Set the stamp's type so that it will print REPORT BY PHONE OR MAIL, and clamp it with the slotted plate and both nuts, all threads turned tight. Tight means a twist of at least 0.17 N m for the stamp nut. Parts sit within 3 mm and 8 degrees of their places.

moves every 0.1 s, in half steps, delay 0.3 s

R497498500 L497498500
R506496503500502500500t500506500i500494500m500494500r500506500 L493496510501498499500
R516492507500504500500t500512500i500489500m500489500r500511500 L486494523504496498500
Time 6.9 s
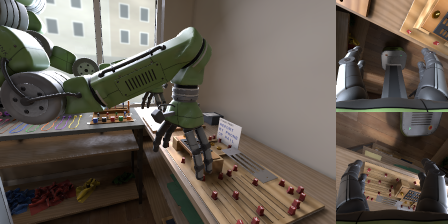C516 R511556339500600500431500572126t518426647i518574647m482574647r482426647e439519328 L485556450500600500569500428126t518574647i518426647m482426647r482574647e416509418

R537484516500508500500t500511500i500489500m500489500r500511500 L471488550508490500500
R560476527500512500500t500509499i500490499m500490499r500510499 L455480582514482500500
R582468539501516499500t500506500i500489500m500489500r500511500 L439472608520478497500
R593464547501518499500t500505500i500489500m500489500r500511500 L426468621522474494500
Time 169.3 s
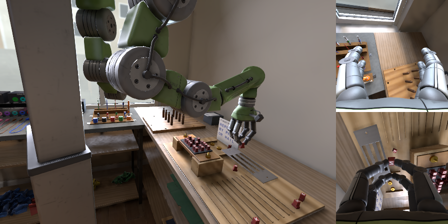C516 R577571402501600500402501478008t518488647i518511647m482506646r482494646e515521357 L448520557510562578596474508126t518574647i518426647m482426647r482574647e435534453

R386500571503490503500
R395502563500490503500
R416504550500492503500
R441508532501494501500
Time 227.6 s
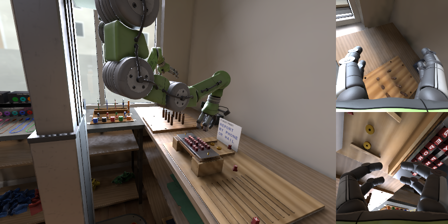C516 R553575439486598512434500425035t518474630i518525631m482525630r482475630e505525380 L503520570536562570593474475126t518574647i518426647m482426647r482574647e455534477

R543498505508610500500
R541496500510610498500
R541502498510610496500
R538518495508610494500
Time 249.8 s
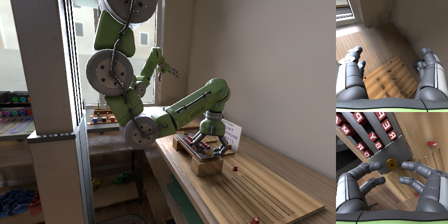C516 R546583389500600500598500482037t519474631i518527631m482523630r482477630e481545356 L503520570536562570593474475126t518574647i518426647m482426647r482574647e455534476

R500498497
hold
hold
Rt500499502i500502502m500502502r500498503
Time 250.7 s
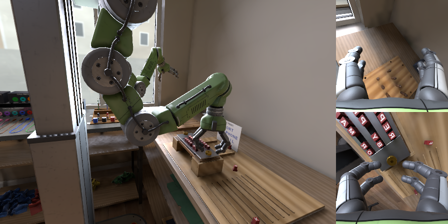C516 R546578389500600500598500481050t519467638i518533637m482533638r482467638e482543356 L503520570536562570593474475126t518574647i518426647m482426647r482574647e455534477

hold
hold
hold
R499494499t500510500i500494500m500494500r500506500
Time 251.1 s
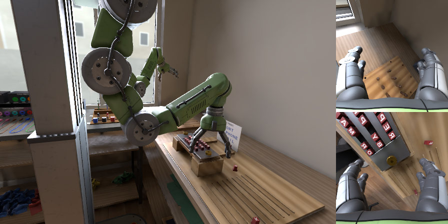C516 R546578389500600500598500481126t519427647i518572647m482572647r482428647e482543356 L503520570536562570593474475126t518574647i518426647m482426647r482574647e455534477

R497492497t500515500i500488500m500488500r500512500
R497494497500496500500i500488500m500489500r500511500
R496498499500490500500t500507500i500489499m500490499r500510499
R494498500500470500500t500504500i500489499m500489499r500510499
R490500502500444500500t500504501i500489500m500489500r500511500
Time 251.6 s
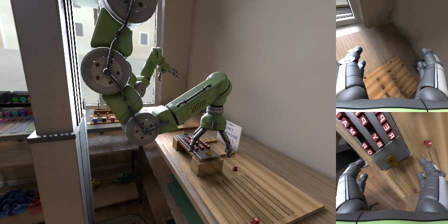C516 R546578389500600500598500481122t519432647i518570647m482570647r482430647e482543356 L503520570536562570593474475126t518574647i518426647m482426647r482574647e455534477

R487500502501418499500t500505500i500487500m500488500r500512500
R484500499500402500500t500506500i500487500m500488500r500512500
R486498497500394500500t500507500i500488500m500488500r500512500
R487498496500392500500t500508500i500488500m500488500r500512500
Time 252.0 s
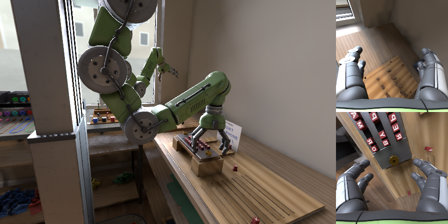C516 R545577390500600500600500504093t519444647i518553646m482554646r482446646e481542356 L503520570536562570593474475126t518574647i518426647m482426647r482574647e455534477

R488500492500390500500t500509500i500488500m500488500r500512500
R491500489500390500500t500509500i500488500m500488500r500512500
R497498489500390500500t500508500i500488500m500488500r500512500
R500498489500392500500t500511500i500495500m500494500r500510500
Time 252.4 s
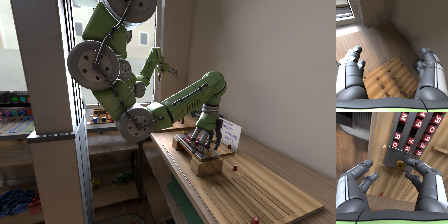C516 R542577389500600500569500572070t519452647i518538646m482540647r482460647e478539354 L503520570536562570593474475126t518574647i518426647m482426647r482574647e455534476

R501500487500392500500t500512500i500495500m500495500r500505500
R504500487499390499500t500512500m500496500r500503500
R507500490500390497500t500502499i500496499m500495499r500504499
R510498493501392499500t500506498i500488497m500487497r500512497
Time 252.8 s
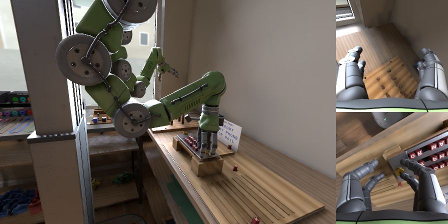C516 R541577388500600500495500600046t519464647i518525646m482526647r482474647e475535353 L503520570536562570593474475126t518574647i518426647m482426647r482574647e455534477

R514498494500392500500t500504500i500500501m500499500r500501500
R515500495499390499500t500507499i500495499m500495499r500505499
R517500500499390499500t500499501i500505502m500506502r500495502
R517498502500392500500t500500501i500504501m500504501r500496501
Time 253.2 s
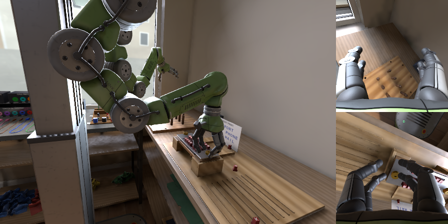C516 R543577386500600500424500565031t519473646i518520645m482520646r482480646e475532353 L503520570536562570593474475126t518574647i518426647m482426647r482574647e455534477

R516498507501392499500
R516498510501390499500i500502500
R513498512500390497500m500501500
R512498514500390497500
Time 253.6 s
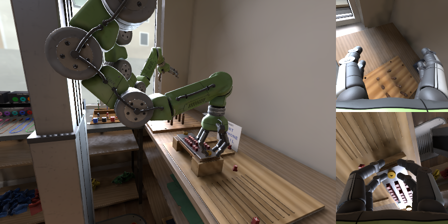C516 R547577386500600500400500490028t519477646i518520647m482521646r482480646e478528354 L503520570536562570593474475126t518574647i518426647m482426647r482574647e455534477

R507500518500390500500
R506498520500392500500
R503498520501392499500
R500500520501394499500e507496507
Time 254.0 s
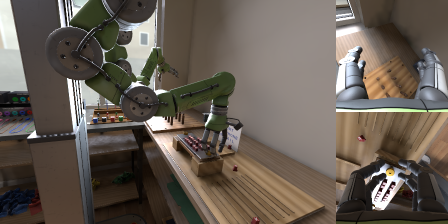C516 R550577389500600500439500421029t519478647i518522647m482522647r482478647e481525356 L503520570536562570593474475126t518574647i518426647m482426647r482574647e455534477

R498500517500406500500e507504507
R496500513500424500500e504504504
R497498509501452499500
R499498501501478499500
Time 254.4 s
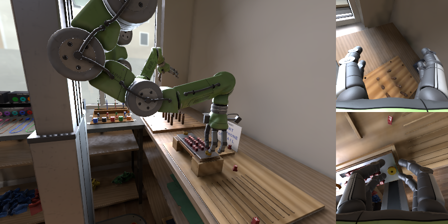C516 R551577394500600500515500401029t519478647i518522647m482522647r482478647e483522357 L503520570536562570593474475126t518574647i518426647m482426647r482574647e455534477

R499502499
R499504499500498500500
R499504499
hold
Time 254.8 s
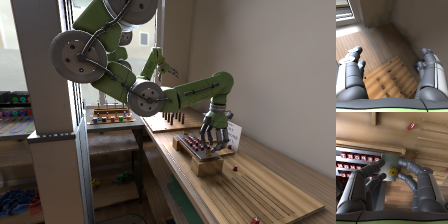C516 R551577396500600500551500414029t519478647i518522647m482522647r482478647e484522358 L503520570536562570593474475126t518574647i518426647m482426647r482574647e455535477

R500502497
R500502497
hold
R497500497
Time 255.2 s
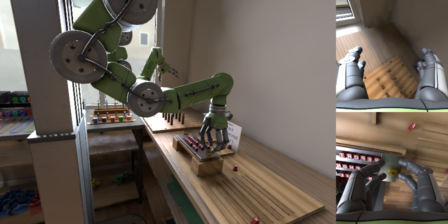C516 R551578396500600500552500415029t519478647i518522647m482522647r482478647e484523358 L503520570536562570593474475126t518574647i518426647m482426647r482574647e455535477

hold
R499500499
hold
hold
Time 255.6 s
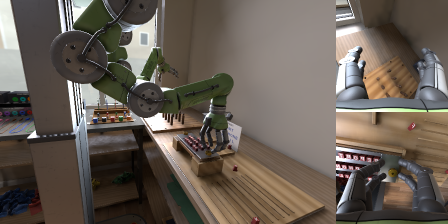C516 R551579396500600500552500415029t519478647i518522647m482522647r482478647e484523358 L503520570536562570593474475126t518574647i518426647m482426647r482574647e455535477

hold
R498506496
R500512494
R501514496
R500512497
R500508497
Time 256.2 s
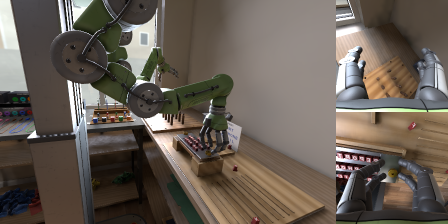C516 R551580396500600500552500415029t519478647i518522647m482522647r482478647e483523358 L503520570536562570593474475126t518574647i518426647m482426647r482574647e455535477

hold
hold
R497500497
hold
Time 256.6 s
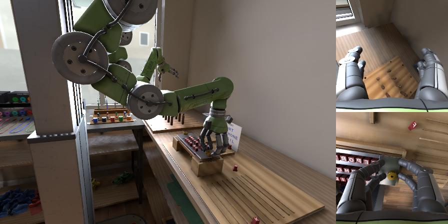C516 R551582395500600500552500415029t519478647i518522647m482522647r482478647e484524358 L503520570536562570593474475126t518574647i518426647m482426647r482574647e455535477

hold
R499500499500502500500t500504500i500497500m500497500r500503500
Rt500506500i500495500m500495500r500505500
R500498497500502500500t500506500i500495500m500495500r500505500
R500498497500504500500t500504500i500495500m500495500r500505500
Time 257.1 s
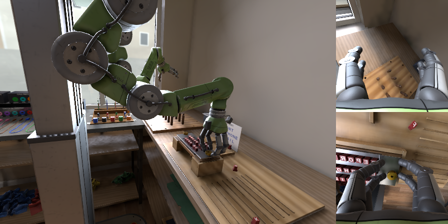C516 R551582395500600500552500415029t519478647i518522647m482522647r482478647e483524358 L503520570536562570593474475126t518574647i518426647m482426647r482574647e455535477

R501498496500516500500t500503499i500496499m500496499r500505499
R501500493500534500500t500507496i500489495m500488495r500513495
R503500489500568500500t499500500i500499500m500496499r500504499
R502498483500596500500t500498501m500496500r500504499
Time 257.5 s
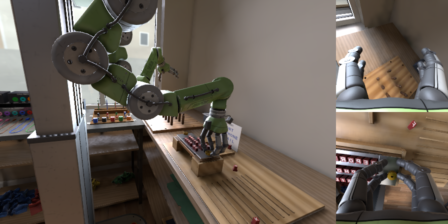C516 R551582395500600500550500413017t519484647i518517647m482519647r482481647e484524358 L503520570536562570593474475126t518574647i518426647m482426647r482574647e455535477

R498498482500610500500m500495500r500505500
R495500482500612500500m500494499r500506499
R493500482500612500500m500493499r500507499
R488500483500612500500m500492498r500507498
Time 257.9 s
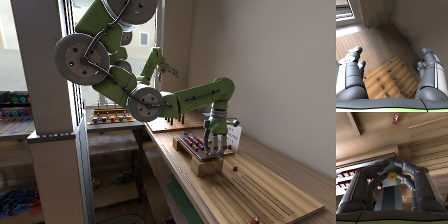C516 R552582393500600500506500400011t518486646i518513646m482519647r482481647e484526357 L503520570536562570593474475126t518574647i518426647m482426647r482574647e455535477

R486500486500612500500
R484500490500612500500m500491497r500508497
R483500495500614500500
R483500498500612500500m500490497r500509497
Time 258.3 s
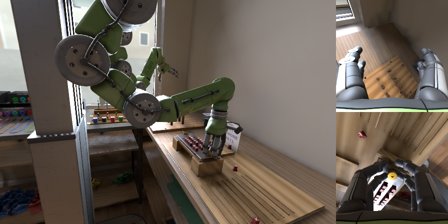C516 R551582390500600500438500422014t519485646i518515646m482519648r482482648e482530356 L503520570536562570593474475126t518574647i518426647m482426647r482574647e455535477

R483500500501612501500m500489496r500509497
R482500505501612501500r500510497
R485500507500612500500m500488495
R486500512500612500500r500511496
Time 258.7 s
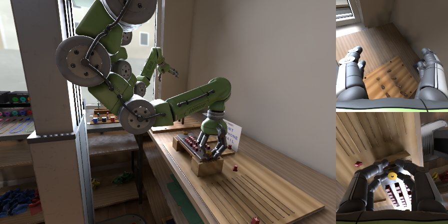C516 R547582388500600500400500504014t519485646i518515646m482519648r482482647e479534355 L503520570536562570593474475126t518574647i518426647m482426647r482574647e455535477

R490500513501614501500m500487495
R493500513501606501500
R496500507500566500500m500486495r500512495
R499500501500524500500r500513495
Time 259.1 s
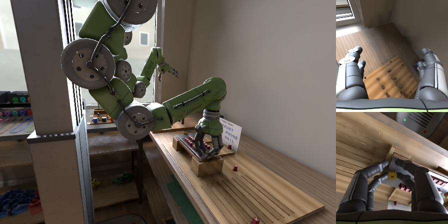C516 R543582390501600500436500576014t519485646i518515646m482518647r482482648e477538354 L503520570536562570593474475126t518574647i518426647m482426647r482574647e455535477

Rm500485495
Rr500514495
Rt500496500i500504500m500488495r500511495
Rt500493500i500507500m500492496r500506496
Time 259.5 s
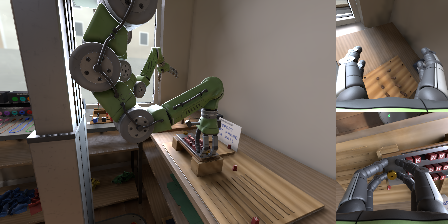C516 R542582392501600500481500598014t519485646i518515646m482518647r482482647e478540355 L503520570536562570593474475126t518574647i518426647m482426647r482574647e455535477

R500498497500494500500m500493496
R501498496500478500500m500493496r500505496
R503498491500458500500m500494496r500505497
R504498487500428500500i500501500m500495497r500504498
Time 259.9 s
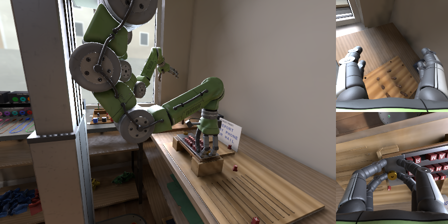C516 R542582392500600500480500598023t519480646i518519646m482518646r482482646e478540355 L503520570536562570593474475126t518574647i518426647m482426647r482574647e455535477

R507498484500404500500m500496498r500503499e497478497 Le500502500
R508498486500392500500
R511498488501390499500m500497499r500502500
R514500491501388499500r500501500
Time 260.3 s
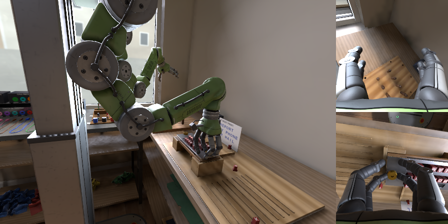C516 R543582391500600500443500582028t519478646i518522646m482519645r482482645e478539355 L503520570536562570593474475126t518574647i518426647m482426647r482574647e455535477

R517500494499388499500m500498500r500501500
R517498497499388499500m500499500r500501500
R516498501501388499500m500499500
R514500505501390499500m500499500r500500501
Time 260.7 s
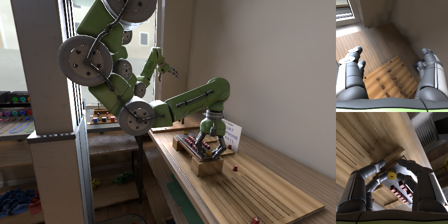C516 R546582389500600500403500524028t519478646i518522646m482518645r482481645e478535355 L503520570536562570593474475126t518574647i518426647m482426647r482574647e455535477

R512500508501390499500m500500501r500500501
R510498510499390499500m500500501r500499501
R507498513499388499500r500498500
R505498515501388499500m500501500
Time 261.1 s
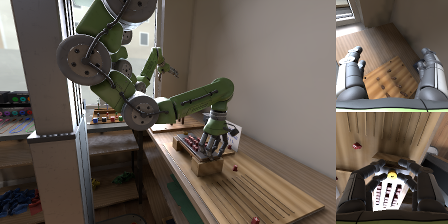C516 R550582390500600500423500437028t519478646i518522646m482519645r482480646e481531356 L503520570536562570593474475126t518574647i518426647m482426647r482574647e455535477

R500498514501388499500m500502500
R497500514500390500500
R493500513500398500500
R495498509501434499500
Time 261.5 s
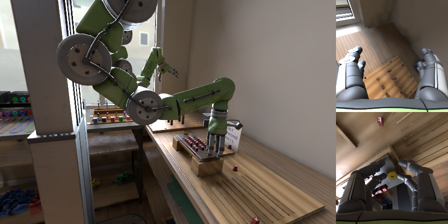C516 R552582393500600500494500400028t519478646i518522646m482520646r482479646e483528357 L503520570536562570593474475126t518574647i518426647m482426647r482574647e455535477

hold
hold
hold
Rt500502500i500498500m500498500r500502500
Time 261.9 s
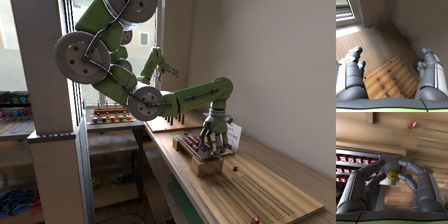C516 R551582396500600500550500414028t519478646i518522646m482522646r482478646e483525358 L503520570536562570593474475126t518574647i518426647m482426647r482574647e455535477

R500500497500502500500t500505500i500495500m500495500r500504500
hold
R498500496500504500500t500505500i500495500m500495500r500504500
R498498496500516500500t500501499i500498499m500497499r500503499e501494501 Le500502500
R501500493500534500500t500506497i500491496m500489495r500511496
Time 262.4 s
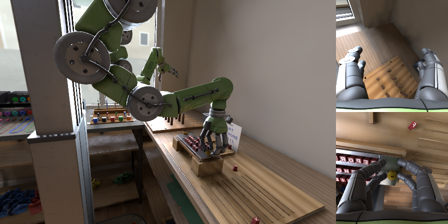C516 R551582395501600500551500414022t519481646i518519646m482519647r482480646e483525358 L503520570536562570593474475126t518574647i518426647m482426647r482574647e455535477

R503500489501568501500t500511495i500482492m500480491r500520492
R502498483501596501500t500515494i500479490m500474488r500525489
R498498482500610500500t500510496i500485493r500525489
R495498482500612500500t500504498i500494497m500479491r500521491
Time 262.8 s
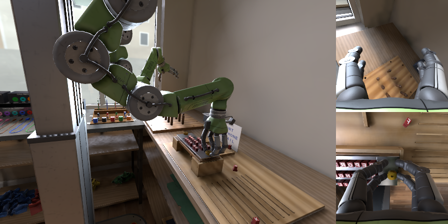C516 R551582395500600500534500406009t519487644i518512644m482518646r482481646e483525358 L503520570536562570593474475126t518574647i518426647m482426647r482574647e455535477

R493498482500612500500t500497501i500504502m500489496r500511496
R490498485500612500500t500491503i500511504m500497499r500503499
R487498488500614500500
R486500489499612501500t500501500i500499500m500488496r500513496
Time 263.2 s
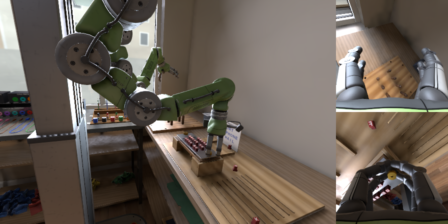C516 R551582391500600501456501410000t519492643i518504641m482517646r482482646e482528357 L503520570536562570593474475126t518574647i518426647m482426647r482574647e455535477

R483500492500612503500t500511495i500485493m500478491r500522491
R482500496501614501500t500514494i500481491m500475489r500525489
R482500499500614500500
R483500503500612500500t500504498i500495497m500479491r500520491
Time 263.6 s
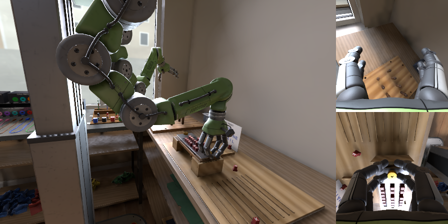C516 R548582389500600500404500472007t519487645i518510644m482518646r482482646e480532355 L503520570536562570593474475126t518574647i518426647m482426647r482574647e455535477

R483500506501612501500t500496501i500504502m500489496r500510496
R486500509501612501500t500491503i500512504m500497499r500502499
R489500512500612503500i500511504
R492498512500604503500t500501500i500499500m500487496r500512496
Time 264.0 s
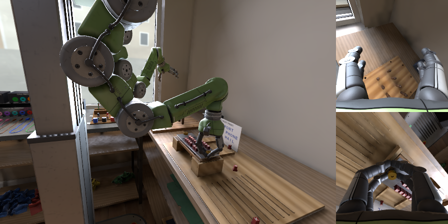C516 R545582389501600500415501553000t519492642i518504641m482517646r482483646e478536354 L503520570536562570593474475126t518574647i518426647m482426647r482574647e455535477

R496500507500566500500t500512495i500485493m500477490r500522491
R499500501500526500500t500514494i500481491m500474488r500525489
Rm500475489
Rt500503499i500495498m500479492r500520492
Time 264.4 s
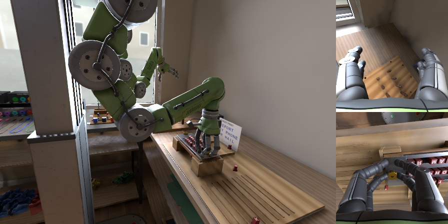C516 R543582392500600500476500597008t519487644i518511644m482518646r482482646e478539355 L503520570536562570593474475126t518574647i518426647m482426647r482574647e455535477

Rt500499500i500500501m500484494r500515494
R499500499500498500500t500496501i500505502m500489496r500510496
R499500499500494500500t500490503i500512504m500497499r500502499
R500498494500478500500t500487504i500517505m500504501r500496501
R501500490501458499500i500514504m500505501r500496501
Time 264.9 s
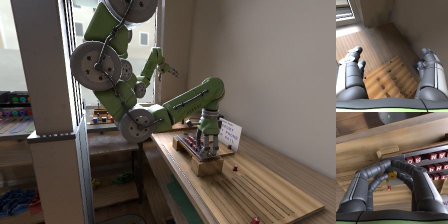C516 R543582392500600500481500598000t519492643i518504641m482518646r482483646e478540355 L503520570536562570593474475126t518574647i518426647m482426647r482574647e455535477

R504500487501428499500r500496501
R505500486500404500500m500502500r500498500
R511498486499392499500i500501500
R514498488499390499500
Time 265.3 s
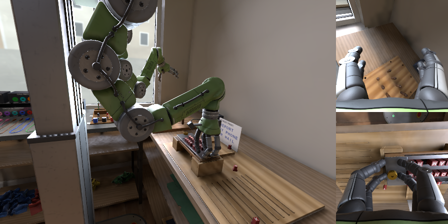C516 R543582391500600500459500591026t519478647i518520646m482521647r482479646e478539355 L503520570536562570593474475126t518574647i518426647m482426647r482574647e455535477

R514500491500388500500t500501500
R514500494500388500500
R516498498500388500500
R516498501501390499500
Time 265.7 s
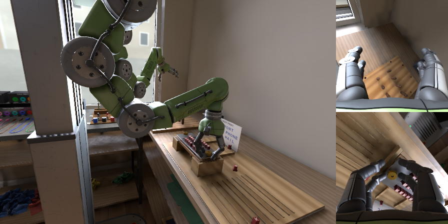C516 R546582389500600500406500534029t519477647i518522647m482522647r482478646e478536355 L503520570536562570593474475126t518574647i518426647m482426647r482574647e455535477

R514500505501390499500
R512500508500388497500
R510498510500388497500
R507498513500390500500
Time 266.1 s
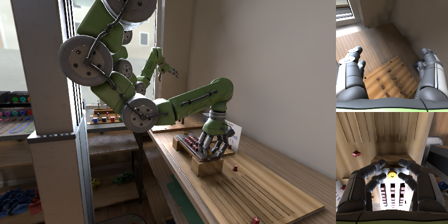C516 R549582389500600500411500454028t519478647i518522647m482522647r482478646e481533356 L503520570536562570593474475126t518574647i518426647m482426647r482574647e455535477

R505498515500388500500
R502498516501388499500
R497498514501390499500
R493498513501398499500
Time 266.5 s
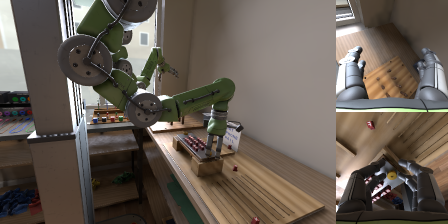C516 R551582392500600500473500404028t519478647i518522647m482522647r482478646e483530357 L503520570536562570593474475126t518574647i518426647m482426647r482574647e455535477

R494500506500434500500
R497500500500476500500
hold
hold
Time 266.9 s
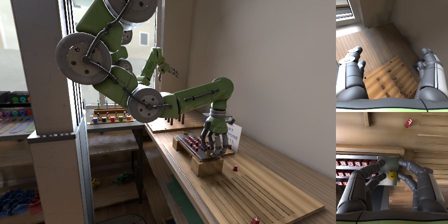C516 R551582395500600500548500412028t519478647i518522647m482522647r482478646e484526358 L503520570536562570593474475126t518574647i518426647m482426647r482574647e455535477

Rt500503500i500497500m500497500r500502500
R499498499500502500500t500505500i500495500m500495500r500505500
Rt500505500i500495500m500495500
R499500499500504500500t500504500i500495500m500495500r500505500
R501500496500516500500t500502499i500497499m500496499r500503499
